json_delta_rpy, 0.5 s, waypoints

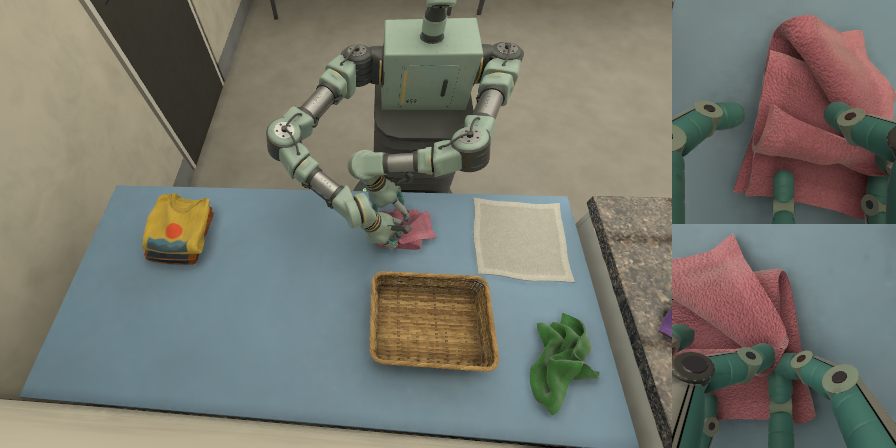R 516 -85 841, -11 47 -88, 68 -61 -41, 1, tips 0 -16 145, -1 0 144, -9 2 143. L 416 -75 842, 10 47 -88, 69 61 40, 67, tips 0 42 147, 36 -20 147, -35 -21 147. Base. Camera 1026 -159 1835, -49 -10 -87, -8 99 -7

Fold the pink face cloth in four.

{"right": {"position": {"x": 0.6, "y": -0.7, "z": -0.7}, "rotation": {"roll": -0.5, "pitch": -0.2, "yaw": 0.0}, "grip": 0.22, "thumb": {"thumb_x": 0.0, "thumb_y": 27.3, "thumb_z": -17.6}, "index": {"index_x": -31.0, "index_y": -17.9, "index_z": -34.7}, "middle": {"middle_x": 30.3, "middle_y": -14.3, "middle_z": -25.8}}, "left": {"position": {"x": -0.2, "y": 2.0, "z": 4.0}, "rotation": {"roll": -0.3, "pitch": 0.2, "yaw": 0.0}, "thumb": {"thumb_x": 0.0, "thumb_y": 0.1, "thumb_z": 0.1}, "index": {"index_x": 0.4, "index_y": -0.1, "index_z": -0.2}, "middle": {"middle_x": 0.2, "middle_y": 0.0, "middle_z": 0.1}}, "base": {"forward": 0.3, "left": 0.0, "turn_left": 0.0}}
